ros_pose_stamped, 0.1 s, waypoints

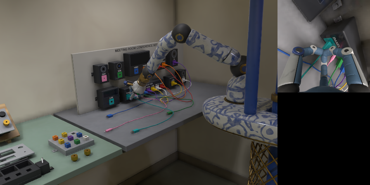R 703 165 46, 68 -5 -73, 30 -89 34, 0, tips 0 -9 133, 4 3 130, -8 6 134. Base. Camera -556 1262 526, 71 -65 -26, -69 -73 -5
pose: {position: {x: 0.7029, y: 0.1648, z: 0.0458}, orientation: {x: 0.908, y: 0.207, z: 0.349, w: 0.105}}
gripper: {position: 0.0004}
thumb: {thumb_x: 0.0000, thumb_y: -0.0094, thumb_z: 0.1331}
index: {index_x: 0.0040, index_y: 0.0027, index_z: 0.1297}
middle: {middle_x: -0.0084, middle_y: 0.0061, middle_z: 0.1336}
base: {forward: 0.0000, left: 0.0000, turn_left: 0.000}

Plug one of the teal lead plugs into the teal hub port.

pose: {position: {x: 0.7107, y: 0.1645, z: 0.0449}, orientation: {x: 0.905, y: 0.208, z: 0.357, w: 0.106}}
gripper: {position: 0.0018}
thumb: {thumb_x: 0.0000, thumb_y: 0.0047, thumb_z: 0.1230}
index: {index_x: -0.0084, index_y: -0.0052, index_z: 0.1189}
middle: {middle_x: 0.0100, middle_y: -0.0057, middle_z: 0.1165}
base: {forward: 0.0004, left: -0.0001, turn_left: 0.000}
